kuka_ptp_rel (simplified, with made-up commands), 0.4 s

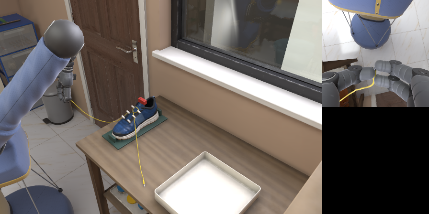R joints 138 17 -108 129 -46 48 117, 407 70 129, -28 2 -96, -9 99 5, 0, tips 0 -12 158, 15 8 160, -15 8 160. Torso joints 399. Base. Camera 374 -1256 961, 33 74 -59, 91 -42 -2

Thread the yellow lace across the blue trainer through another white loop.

PTP_REL {A1 2.86, A2 3.75, A3 -5.40, A4 6.39, A5 -2.02, A6 -6.96, A7 -22.15}
GRIP(0.4)
